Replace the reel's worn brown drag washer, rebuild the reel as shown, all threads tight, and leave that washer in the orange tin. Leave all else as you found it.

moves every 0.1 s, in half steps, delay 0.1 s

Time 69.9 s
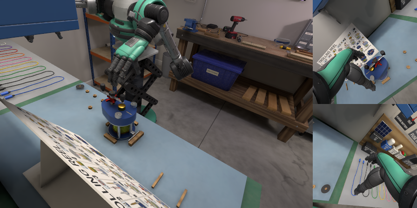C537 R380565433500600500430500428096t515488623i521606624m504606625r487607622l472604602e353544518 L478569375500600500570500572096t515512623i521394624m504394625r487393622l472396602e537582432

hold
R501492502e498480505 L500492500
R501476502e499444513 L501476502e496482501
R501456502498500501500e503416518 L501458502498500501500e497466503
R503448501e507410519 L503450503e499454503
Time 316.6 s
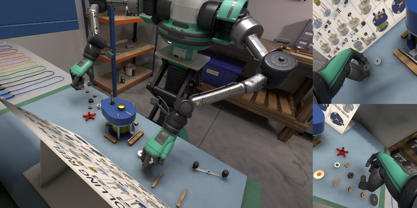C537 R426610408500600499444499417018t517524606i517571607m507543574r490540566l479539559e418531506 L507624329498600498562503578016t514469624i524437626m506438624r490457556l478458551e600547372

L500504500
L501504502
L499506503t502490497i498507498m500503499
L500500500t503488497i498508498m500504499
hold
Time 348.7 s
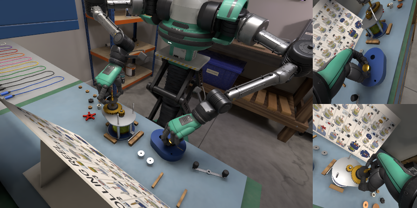C537 R466597372510599494444501417021t516521606i517571608m506543569r490541562l479539556e428530465 L526616346497600499597503524020t515470624i523435625m507435625r490457556l478458551e624538380

R500526500
R500524500
R500514500
hold
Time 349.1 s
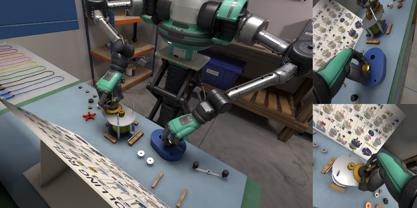C537 R466603372510599494444501417021t516521606i517571608m506543569r490541562l479539556e428533465 L526616346497600499597503524020t515470624i523435625m507435625r490457556l478458551e624538380

hold
Rt500501500i501497499
Rt500501500i500499500
Rt500499500i500501500
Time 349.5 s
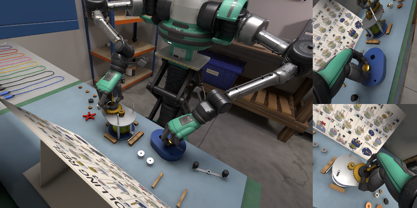C537 R466603372510599494444501417021t516521607i517571608m506543569r490541562l479539556e428534464 L526616346497600499597503524020t515470624i523435625m507435625r490457556l478458551e624538380

Rt500498500i500502500
Rt500497500i500503500
R500498500t499497500i499503500
R500486500t499495502i499506500m500500501r500500501l500500501
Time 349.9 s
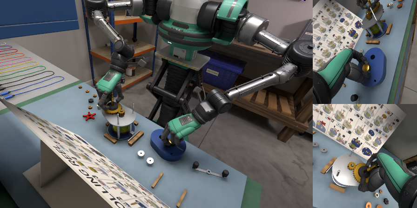C537 R466603372510599494444501417025t516518607i517574608m506543569r490541562l479539556e428534465 L526616346497600499597503524020t515470624i523435625m507435625r490457556l478458551e624538380

R500474500t500497500m500500503r500500502l500500502e498484501
R500478500i500503499m500500504r500499503e498484501
Rr500500502l500500502
R501500502m500500502r500500502l500500502
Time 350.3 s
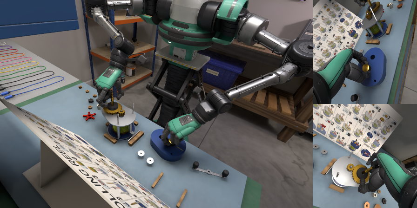C537 R466600372510599494444500417031t516515607i516579608m506543573r491541564l479539558e428531465 L526616346497600499597503524020t515470624i523435625m507435625r490457556l478458551e624537380

hold
R497500503t500503499i500497500 Lm499510496
R486500514t500505499i500495500
R473500530
R456500547t501504500i501495500
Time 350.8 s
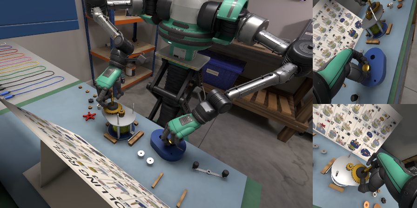C537 R465600373510599494444501417027t516518606i516576607m506543574r491541566l479539559e427531466 L526616346497600499597503524020t515470624i523435625m506435625r490457556l478458551e624537380

R444504561t501503500i501496500e470492570
R438516565e471494578
R440528565t500502500e478502575
R449550557500500500500
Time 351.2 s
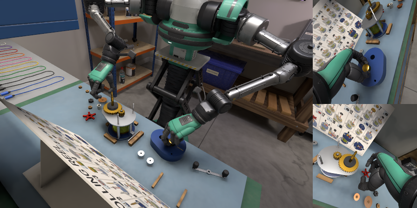C537 R454601385510599493444500417020t517522606i517571607m506543574r491541566l479539559e421530480 L526616346497600499597503524020t515470624i523435625m506435625r490457556l478458551e624537380

R459566544t500499500i500497500m500500499l500500499
R471578531t500501500i499499500m500500501l501500500
R480574521i500499500m500501500
R490560513t500501500i500501500m500500501l500500501
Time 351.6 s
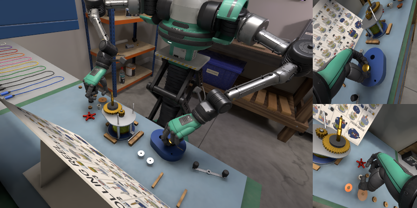C537 R445614395511599493444500417018t517523606i517569607m506543574r491541566l479539559e419535490 L526616346497600499597503524020t515470624i523435625m506435625r490457556l478458551e624537380

R494540507499500503500e502512495
R497520503
hold
hold
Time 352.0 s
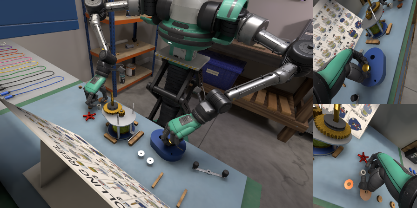C537 R443624397510599493444500417017t517524606i517570607m506543575r491541566l479539560e420538490 L526616346497600499597503524020t515470624i523435625m506435625r490457556l478458551e624538380

hold
hold
R502508499
R502518499
R502522499 Lt501482494i499509497
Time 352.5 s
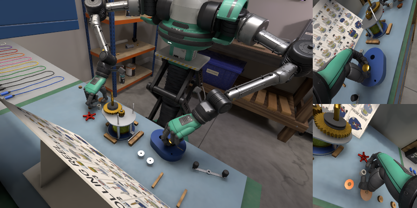C537 R444625397510599493444500417018t517524606i517570607m506543575r491541566l479539560e420539490 L526616346497600499597503524020t515470624i523435625m506435625r490457556l478458551e624538380

R500518500498500501500t500503500i500497500
R500510500t501508500i501492500
Rt501504500i500499500
R500500500t500502499i500498499m500500497r499500498l500500498
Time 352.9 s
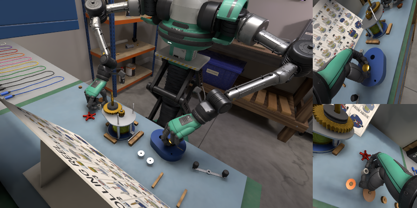C537 R444628396509599492444499417010t517529606i518565608m506543575r491541566l479539560e421541489 L526616346497600499597503524020t515470624i524435625m506435625r490457556l478458551e624538380

Rt501500500i500496500m500501500r499499500l501500500
Rt500501500i500496500
Rt500503501i500496501m500500501r500500501l500500501
Rt500504500
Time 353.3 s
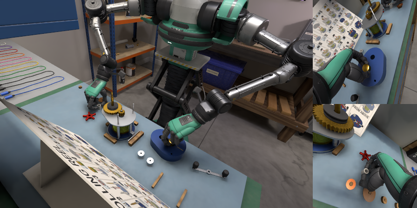C537 R444628396509599492444499417008t518530606i518562608m506544574r490540566l479539560e421541489 L526616346497600499597503524020t515470624i524436625m506435625r490457556l478458551e624538380

Ri500498500
Rt500500499i500498499
Rt500501499i501496498m500500497r500500498l501500497
Rr500500497
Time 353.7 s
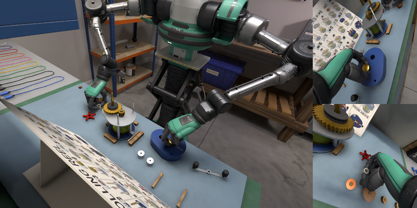C537 R444628396509599492444499417006t517531606i518561608m506543574r490540566l478539560e421541489 L526616346497600499597503524020t515470624i524436625m506435625r490457556l478458551e624538380

Rt501503499m500500497r500500497
R500498500i500496499m500500497r500500497l500500497
R500484500t500503499m500500497r500500497
R500466500m500500497l500501498
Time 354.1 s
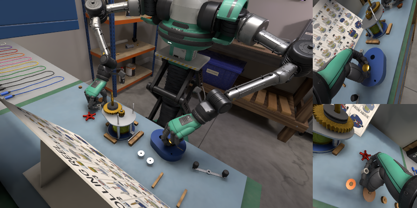C537 R444628396509599492444499417005t518532606i518560608m507544570r490540562l479539556e421541489 L526616346497600499597503524020t515470624i524436625m506435625r490457556l478458551e624538380

R502446499t500502499i501497499r500501499
R503430497
R505412496e492458512
R505400496m500500501e493452514
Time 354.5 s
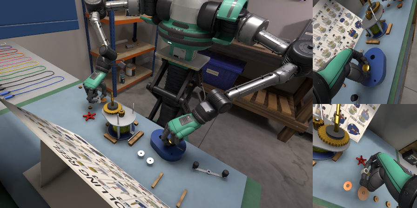C537 R444618396509599492444498417005t518532607i518560608m507544567r490541560l478540554e419537492 L526616346497600499597503524020t515470624i524436625m506435625r490457556l478458551e624538380

R505394496e494452513
R504392494
R509396490
R514404481
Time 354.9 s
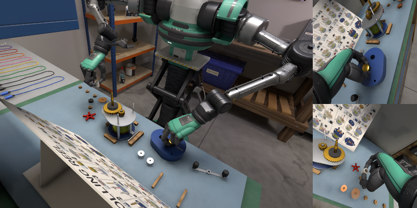C537 R445596395509599492444498417005t518532607i519560608m507544568r490541560l479540554e418527495 L526616346497600499597503524020t515470624i524436625m506435625r490457556l478458551e624538380

R530430462i500497498
R546458443m500500499e513476428
R556484430e518486415
R556502430e524498415
